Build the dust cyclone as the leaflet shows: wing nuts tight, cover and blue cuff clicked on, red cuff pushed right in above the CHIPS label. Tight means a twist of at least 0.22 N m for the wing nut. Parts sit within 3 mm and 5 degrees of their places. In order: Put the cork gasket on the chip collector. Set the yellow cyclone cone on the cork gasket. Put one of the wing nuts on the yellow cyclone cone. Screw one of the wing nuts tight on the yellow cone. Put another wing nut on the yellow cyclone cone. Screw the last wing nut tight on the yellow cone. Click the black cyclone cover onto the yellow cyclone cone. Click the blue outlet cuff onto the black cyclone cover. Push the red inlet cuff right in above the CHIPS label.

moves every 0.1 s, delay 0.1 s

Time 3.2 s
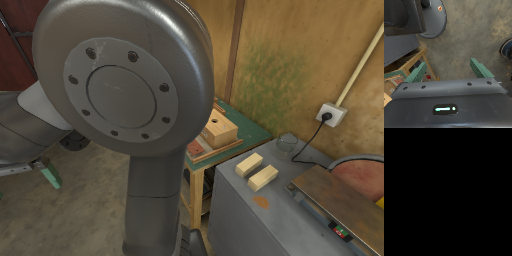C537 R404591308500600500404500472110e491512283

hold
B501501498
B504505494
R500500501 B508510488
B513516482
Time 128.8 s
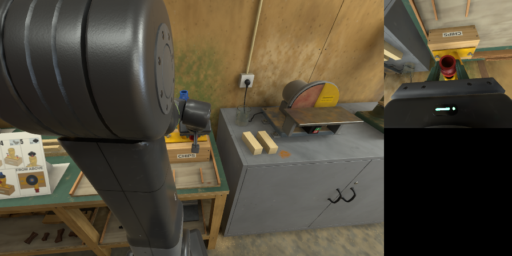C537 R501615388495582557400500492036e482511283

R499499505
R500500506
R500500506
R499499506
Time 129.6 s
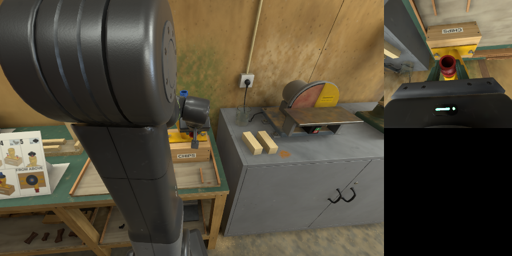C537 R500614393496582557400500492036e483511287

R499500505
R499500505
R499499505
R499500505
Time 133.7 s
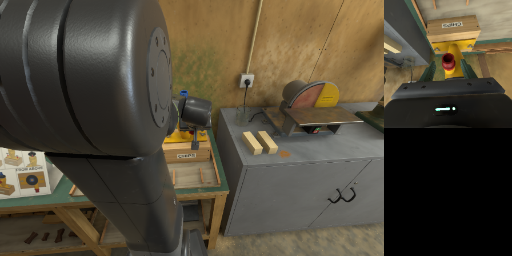C537 R501611393495576564400500493062e482511284

R498513517501500500500
R499508509
hold
R500499500
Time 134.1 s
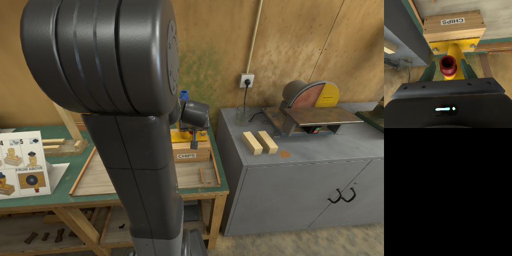C537 R500616398496576565400500493062e483512291

hold
R500500500500500500460
R500500499500500500460
R500500499500500500460
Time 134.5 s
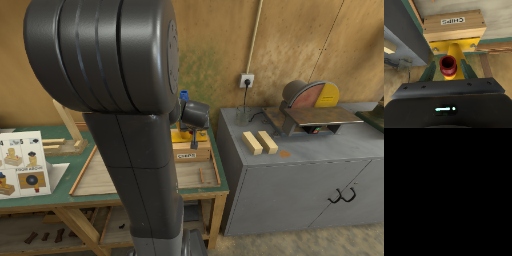C537 R500615399496576565400500493052e483512291

R499499499500500500460
R499499500500500500490
R500499500500500500490
R500499500500500500490
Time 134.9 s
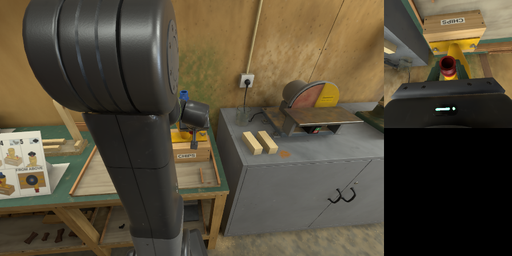C537 R500615399495576565400500493036e483512291

hold
hold
R500499499499500504500
R500499499497499508500
R500498499494499512500
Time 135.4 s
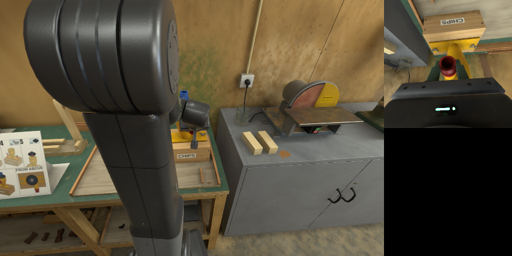C537 R500615398492577564400496493036e483512292

R499498499493499514500
R499498500494499513500
R499498500496499510500
R499498501
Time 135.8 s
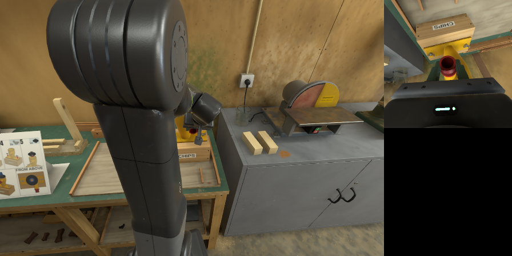C537 R500615398477579557403477492036e485512296

R500499502
R500499502
hold
hold
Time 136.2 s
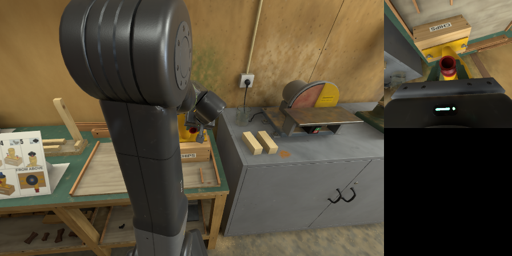C537 R500615399475579555404474492036e485512297

R500500500500500500500
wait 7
R500500500500500500526
hold
hold
hold
hold
hold
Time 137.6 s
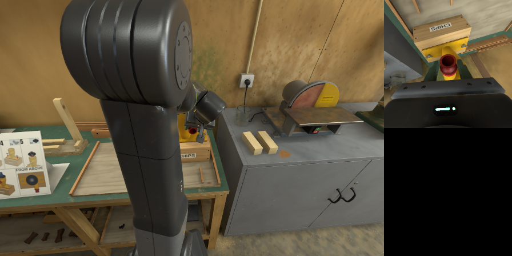C537 R500615399475579555404474492062e485512297

R499499499
hold
R500498498
R502491492
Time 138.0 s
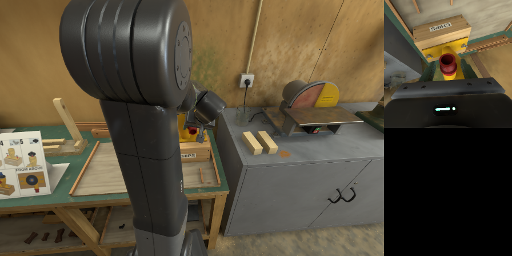C537 R500614399475579555404474492062e485512296

R505484484
R505480478
R504480474
R501479470
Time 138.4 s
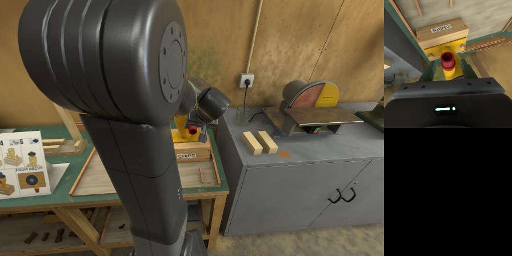C537 R502608392475579555404474492062e484512289

R499480468
R498484473
R498489480500500500500
R499494490
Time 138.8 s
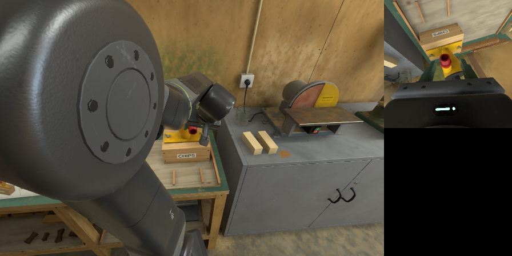C537 R501600379475579556404474492062e479512272

R500498497
R500500500
hold
hold
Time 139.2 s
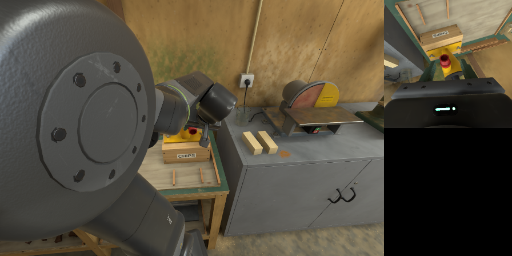C537 R501599378475579555404474492062e478512270

R500508511503500500500
R501517522506501501500
R501522529506501501500
R500522529505501500500
R498520526504500500500
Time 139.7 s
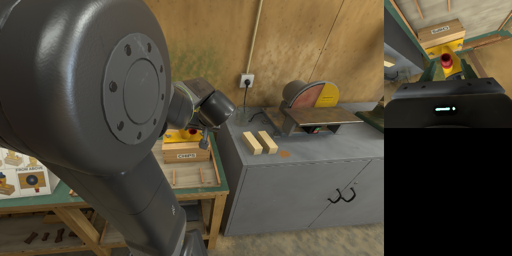C537 R502606387474575561404474491062e482511283

R496518522
R495515520
R494513517501500500500
R496508510
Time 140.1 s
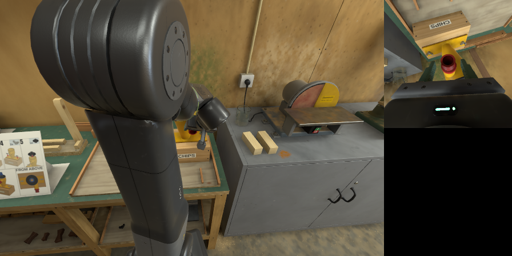C537 R500614397474573563404474491062e485512294

hold
hold
hold
hold
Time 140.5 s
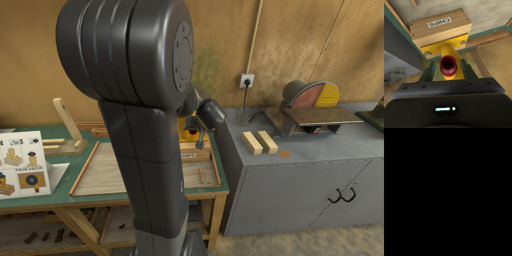C537 R500615398474573563404474491062e485512295

hold
R500499499500500500460
R500499499500500500460
R499500499500500500460
R499500500
hold
R500500500500500500460
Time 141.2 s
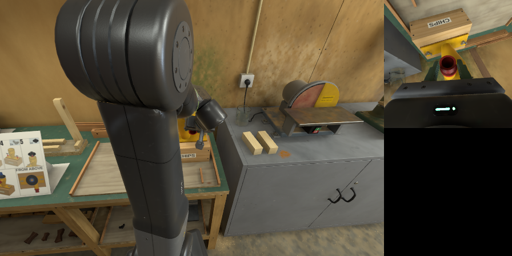C537 R500615398474573563404474491035e485512295

R500500499500500500490
R500500499500500500490
R500500499500500500490
hold
R500500500499500497500
R500499500498500493500
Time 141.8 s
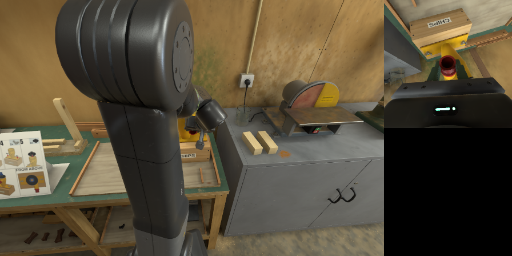C537 R500615398474573563404474490035e485512295

R500499499497501489500
R501499499496501486500
R501498499496500486500
R500498500497500488500
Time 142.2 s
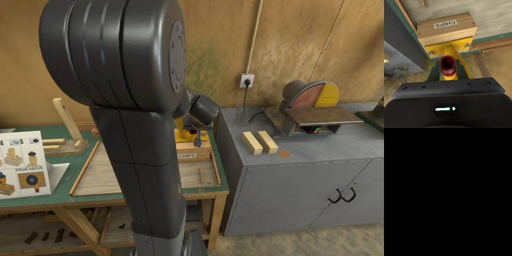C537 R500615398488580559401491492035e483512293

R500498502498500492500
R499498503
R499500503500500499500
hold
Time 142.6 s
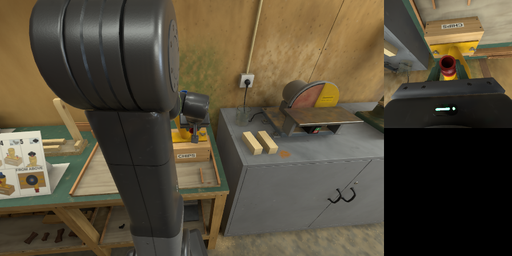C537 R500614399495582557400500492035e483512293

hold
R500499501500500500527
hold
hold
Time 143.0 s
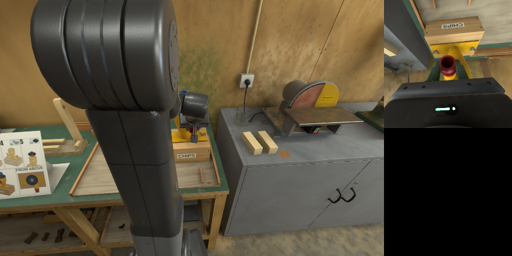C537 R500614399496582557400500493035e483512293

hold
hold
hold
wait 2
R499499498
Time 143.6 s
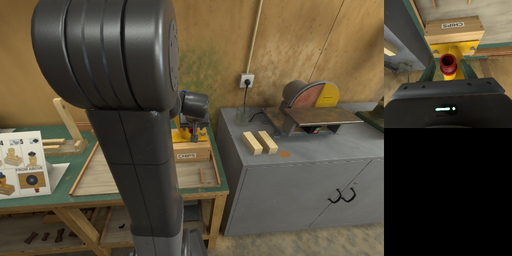C537 R500614399496582557400500492062e483512293

R500493491
R501485483
R502480477
R502479474
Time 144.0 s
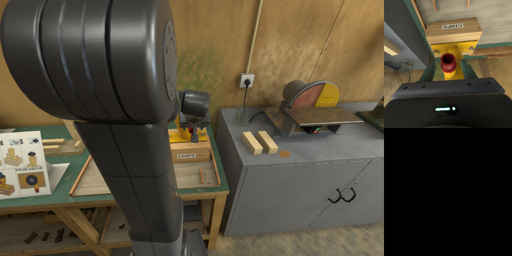C537 R501609393496582557400500492062e482511284

R502479471
R502480469
R502484472
R501489479
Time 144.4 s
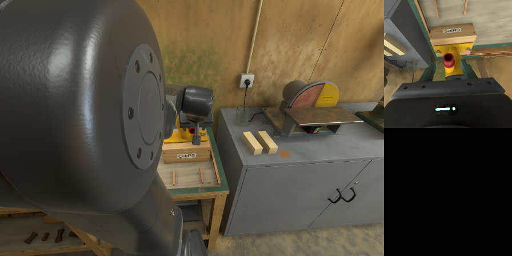C537 R502601381496582557400500492062e481513267

R500494489
hold
R500500500
hold
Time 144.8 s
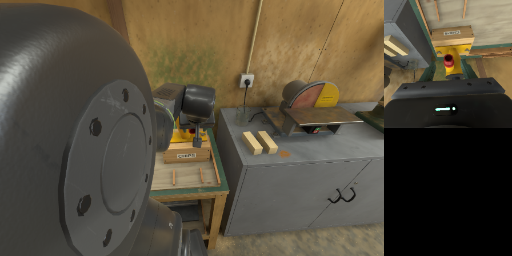C537 R502599378496582557400500492062e480513263

hold
hold
hold
hold
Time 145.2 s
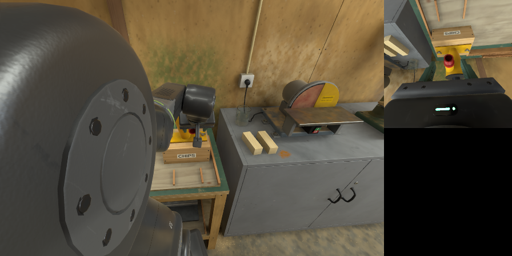C537 R502599378496582557400500492062e480513263

hold
hold
hold
hold
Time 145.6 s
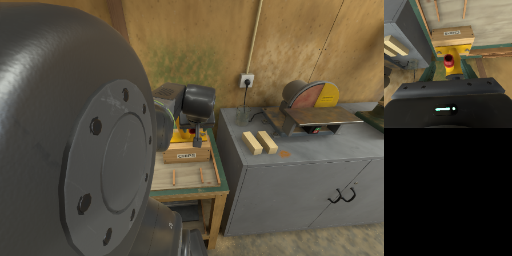C537 R502599378496582557400500492062e480513263

done
